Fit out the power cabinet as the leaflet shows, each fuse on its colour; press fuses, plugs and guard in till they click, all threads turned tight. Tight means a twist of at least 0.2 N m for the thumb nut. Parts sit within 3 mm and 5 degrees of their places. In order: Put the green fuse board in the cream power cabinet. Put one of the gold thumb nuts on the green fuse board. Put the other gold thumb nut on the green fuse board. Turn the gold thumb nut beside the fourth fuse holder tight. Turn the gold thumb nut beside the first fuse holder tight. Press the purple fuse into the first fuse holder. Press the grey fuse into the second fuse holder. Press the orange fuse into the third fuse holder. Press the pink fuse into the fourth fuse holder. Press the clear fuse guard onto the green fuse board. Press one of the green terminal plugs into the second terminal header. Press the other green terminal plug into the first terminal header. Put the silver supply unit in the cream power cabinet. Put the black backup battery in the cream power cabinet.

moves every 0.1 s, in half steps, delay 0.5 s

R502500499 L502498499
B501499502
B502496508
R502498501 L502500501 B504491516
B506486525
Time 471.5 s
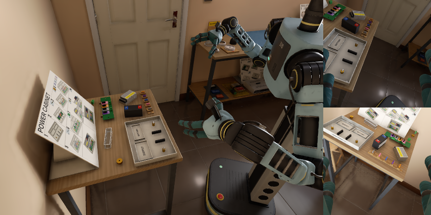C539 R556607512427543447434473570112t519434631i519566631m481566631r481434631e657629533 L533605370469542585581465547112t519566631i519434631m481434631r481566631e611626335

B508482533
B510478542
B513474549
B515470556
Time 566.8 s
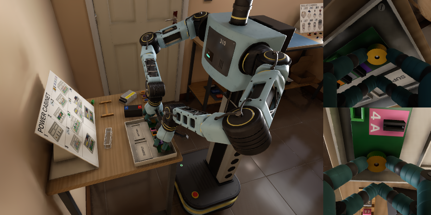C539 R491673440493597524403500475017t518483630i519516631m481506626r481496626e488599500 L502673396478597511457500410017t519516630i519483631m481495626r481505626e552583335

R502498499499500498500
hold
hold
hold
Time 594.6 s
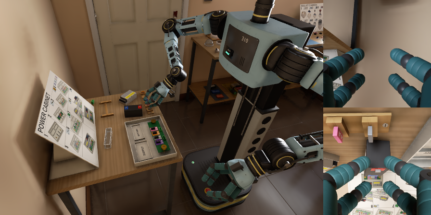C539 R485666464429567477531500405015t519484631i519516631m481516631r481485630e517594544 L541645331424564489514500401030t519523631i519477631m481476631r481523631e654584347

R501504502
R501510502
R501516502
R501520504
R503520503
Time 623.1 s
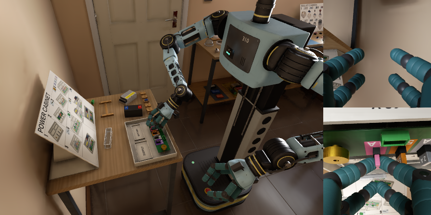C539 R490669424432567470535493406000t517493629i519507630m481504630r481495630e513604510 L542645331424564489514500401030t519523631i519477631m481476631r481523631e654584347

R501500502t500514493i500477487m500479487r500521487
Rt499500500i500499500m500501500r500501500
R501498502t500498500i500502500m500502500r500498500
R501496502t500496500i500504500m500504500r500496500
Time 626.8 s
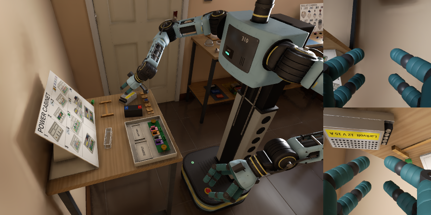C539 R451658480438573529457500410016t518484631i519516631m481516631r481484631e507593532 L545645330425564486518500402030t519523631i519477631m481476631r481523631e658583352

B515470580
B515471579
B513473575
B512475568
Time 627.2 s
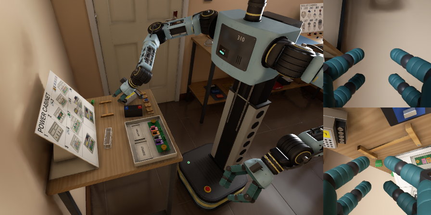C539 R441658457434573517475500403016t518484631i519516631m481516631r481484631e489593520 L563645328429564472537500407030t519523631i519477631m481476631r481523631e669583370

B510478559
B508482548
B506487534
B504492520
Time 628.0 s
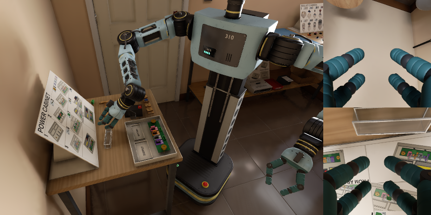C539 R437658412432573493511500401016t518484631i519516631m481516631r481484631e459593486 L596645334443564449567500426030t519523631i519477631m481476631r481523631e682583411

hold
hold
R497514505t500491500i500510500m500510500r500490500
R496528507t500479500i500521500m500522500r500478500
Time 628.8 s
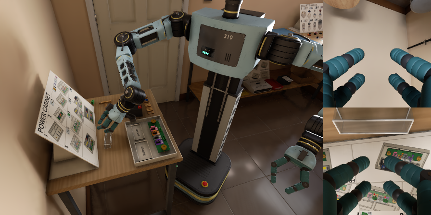C539 R437658409432573491513500401017t518483631i519517631m481516631r481484631e458593485 L598645334444564447568500427030t519523631i519477631m481476631r481523631e682583413

R501516502i500510499
R501506502
hold
hold
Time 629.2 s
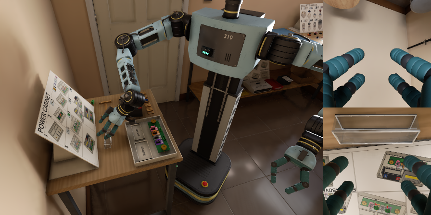C539 R436665410432573491513500401090t518445632i519551632m481552632r481449632e459597485 L598645334444564447568500427030t519523631i519477631m481476631r481523631e682583413

hold
R501502502
R502504501500502500500
R502512501
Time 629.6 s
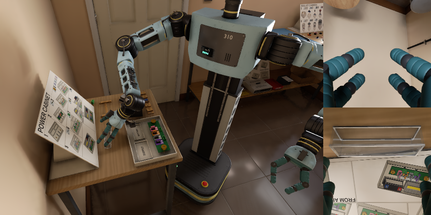C539 R436668410432573491513500401112t518435631i519566631m481566631r481434631e460598484 L598645334444564447568500427030t519523631i519477631m481476631r481523631e682583413

R502516501
R501522502
R501520502
R501514502
R501506502
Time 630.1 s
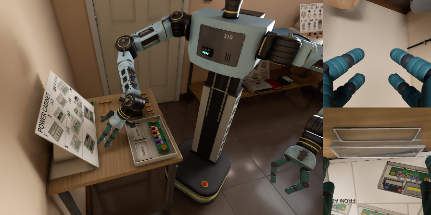C539 R437669410432573491513500401112t518435631i519566631m481567631r481434631e460598484 L598645334444564447568500427030t519523631i519477631m481476631r481523631e682583413

hold
hold
Rt500505500i500494500m500493500r500506500
Rt500512500i500488500m500487500r500512500
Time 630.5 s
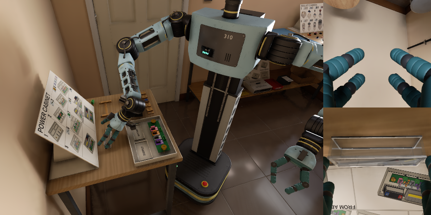C539 R437672410432573492512500401112t518435631i519566631m481567631r481434631e461600483 L598645334444564447568500427030t519523631i519477631m481476631r481523631e682583413

Rt500512500r500512500
Rt500504500i500499500m500489500r500511500
Rt500496501i500502501m500489500r500511500
Rt500508501i500486503m500492501r500508501
Rt500524501i500463502m500473500r500527500
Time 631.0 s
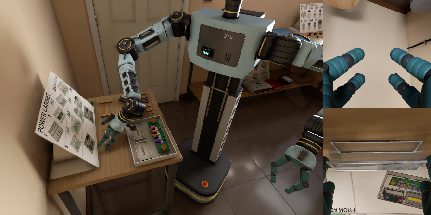C539 R437673410432573492512500401109t518438631i519563632m481563632r481437631e461600483 L598645334444564447568500427030t519523631i519477631m481476631r481523631e682583413

Rt500538498i500445495m500457493r500544493
R501496504t500540498i500441493m500457490r500543490
R507478504500498500500t500537498i500443493m500474492r500526492
R522458504500496500500t500530500i500452498m500501502r500498502
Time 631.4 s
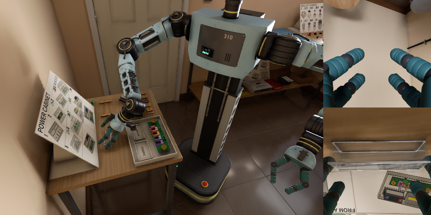C539 R437673410432573492512500401106t518440631i519563631m481549632r481451631e461600483 L598645334444564447568500427030t519523631i519477631m481476631r481523631e682583413

R556442504500492500500t500522502i500464502m500519507r500481507
R592438508500490500500t500515502i500475503m500528507r500472507e492482502
R624444508500490500500t500510502i500482503m500528504r500472504e499490490
R641454509500490500500t500508502i500487503m500523501r500477501e507498475
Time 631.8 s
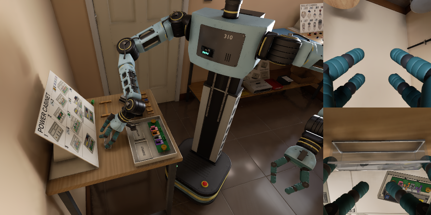C539 R437673410432573492512500401099t518445631i519560631m481508626r481493626e461600483 L598645334444564447568500427030t519523631i519477631m481476631r481523631e682583413

R647462510500490500500t500507501i500490502m500516499r500484499e516510462
R647468510502490499500t500513502i500481503m500501500r500499500e523516451
R643476511502490499500t500525502i500463502m500479498r500521498e531522443
R636486509502490499500t500537499i500443495m500459491r500541491
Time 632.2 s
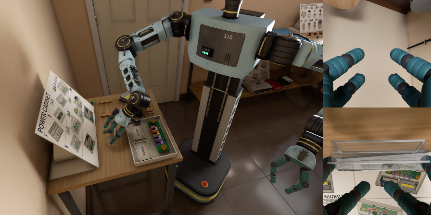C539 R447663411433573488517500401100t518444631i519560631m481526633r481473633e459597485 L598645334444564447568500427030t519523631i519477631m481476631r481523631e682583413

R616502509500490500500t500538498i500440493m500462489r500538489
R590518508500490500500t500535499i500445496m500481494r500519494
R554530507t500527500i500456499m500508503r500492503
R526532504t500519501i500468502m500523507r500477507
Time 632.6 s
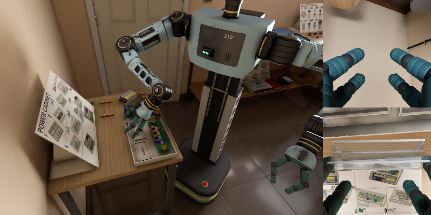C539 R472656412434573483524499403101t518444631i519560631m481541633r481459633e462599478 L598645334444564447568500427030t519523631i519477631m481476631r481523631e682583412

R507522504t500512502i500478503m500530506r500470506
Rt500509502i500483503m500526503r500474503
Rt500507502i500487503m500520501r500480501
Rt500509502i500486503m500510500r500490500
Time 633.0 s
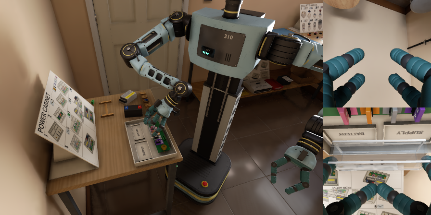C539 R491657413435573480529500404099t518445631i519560631m481507627r481493626e468604470 L599645334444564447568500427030t519523631i519477631m481476631r481523631e682583412

Rt500519502i500472503m500490499r500510499
R501500502t500532500i500452499m500467494r500533494
R498502501t500539498i500441494m500458489r500542489
R498506501m500470491r500530491
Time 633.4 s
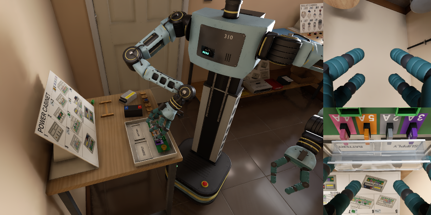C539 R493661413435573479530500405101t518443631i519560631m481536633r481463633e469605470 L598645334444564447568500427030t519523631i519477631m481476631r481523631e682583412

R498508501t500530499i500451498m500496499r500504499
R501512502498498501500t500522501i500462501m500518506r500482506
R501512502t500514502i500474503m500528507r500472507
R501512504t500510502i500481503m500529505r500471505
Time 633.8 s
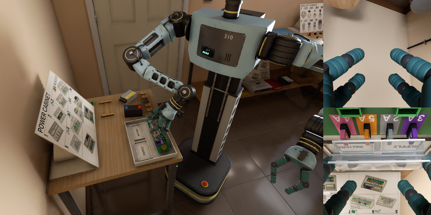C539 R493661413435573479530500405099t518445631i519560631m481522631r481477631e469605470 L599645334444564447568500427030t519523631i519477631m481476631r481523631e682583413

R499512502t500507501i500486502m500523501r500477501
R499512502t500506501i500489502m500517499r500483499
R501512502t500512502i500481503m500502500r500498500
R501512502t500523501i500464502m500481498r500519498
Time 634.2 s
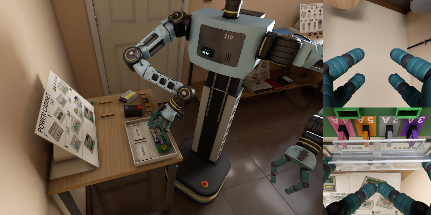C539 R493663413435573479530500405099t518445631i519561631m481516630r481484630e470606470 L599645334444564447568500427030t519523631i519477631m481476631r481523631e682583412

R501512502t500536499i500445496m500460492r500540492
R499510502t500538498i500441494m500461489r500539489
R499510502t501534499i500445496m500480494r500520494
R499512502t501527501i500456500m500507503r500493503
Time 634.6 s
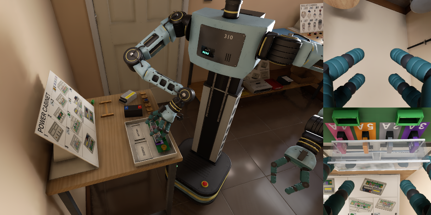C539 R493665413435573478531499405101t518443631i519561630m481543633r481457633e470607470 L599645334444564447568500427030t519523631i519477631m481476631r481523631e682583412

R499516502t501519502i500468503m500523507r500477507
R498514501t500512502i500479503m500530506r500470506
R499514502t500509502i500484503m500527503r500473503
R498516501t500507501i500488502m500520500r500480500
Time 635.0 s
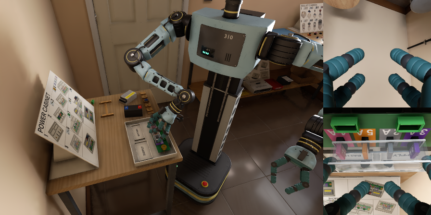C539 R493666413435573479531500405099t518445631i519560630m481507627r481493626e471607470 L599645334444564447568500427030t519523631i519477631m481476631r481523631e682583412

R497518503i500488503
R497516503t501516502i500475503m500494499r500506499
R497510503t501530501i500457500m500472496r500528496
R497504503t501540499i500442495m500457490r500543490
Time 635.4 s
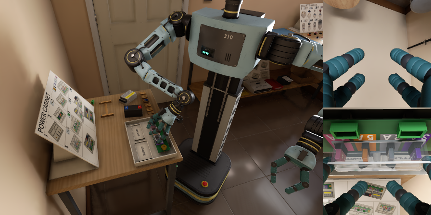C539 R493668413435573479531499405101t518444631i519560630m481530633r481470633e471608471 L599645334444564447568500427030t519523631i519477631m481476631r481523631e682583412

R499500502i500442494m500466490
R499496502t500532500i500451498m500492498r500508498
Rt500524502i500463502m500517506r500483506
R499496502t500517503i500474504m500528507r500472507
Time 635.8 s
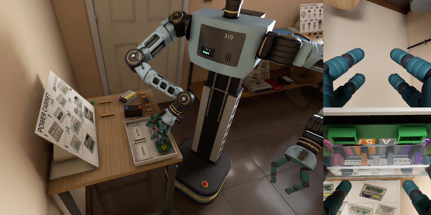C539 R493669413435573478531499405101t518442630i519560630m481539633r481461633e471608471 L599645334444564447568500427030t519523631i519477631m481476631r481523631e682583412

Rt500512503i500482504m500529505r500471505
Rt500509502i500486503m500523501r500477501
Rt500507502i500489503m500517500r500483500
Rm500505500r500495500
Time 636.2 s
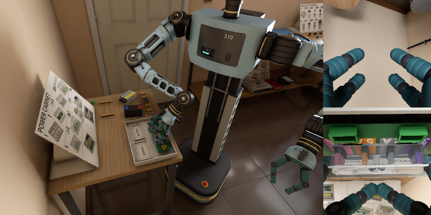C539 R493669413436573478531499405099t518444630i519559630m481508627r481492627e471608471 L598645334444564447568500427030t519523631i519477631m481476631r481523631e682583412

Rt500503500i500496501m500495500r500505500
Rt500499500i500501500m500492500r500508500
Rt500497500i500503500m500496500r500504500
Rt500495500i500505500m500502500r500498500
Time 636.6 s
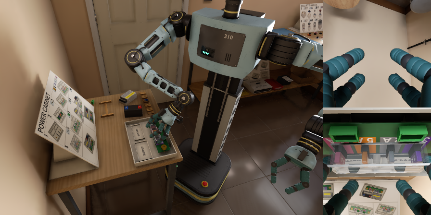C539 R493669413435573478531499405102t519443631i519561630m481539633r481461633e471608471 L599645334444564447568500427030t519523631i519477631m481476631r481523631e682583412

Rt500492501i500505501m500524498r500476498
Rt500494500i500502500m500530497r500470497
Rt500498500i500500501m500523497r500477497
hold
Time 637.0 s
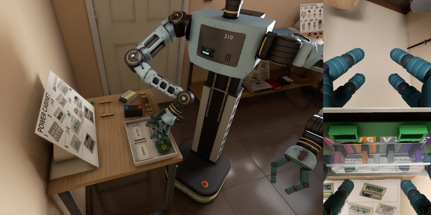C539 R493669413435573478531499405106t519441630i519562630m481538633r481462633e471608471 L599645334444564447568500427030t519523631i519477631m481476631r481523631e682583412

hold
Ri500499500m500501500r500499500
hold
hold
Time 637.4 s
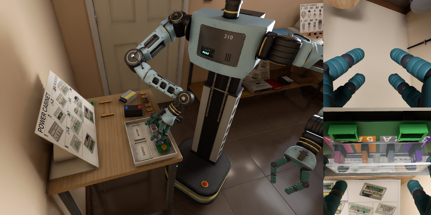C539 R493669413435573478531499405112t519433631i519567631m481560632r481440632e471608471 L598645334444564447568500427030t519523631i519477631m481476631r481523631e682583412

R501496502
hold
R501492502
R499490502
R499486502
R499482502e496488495
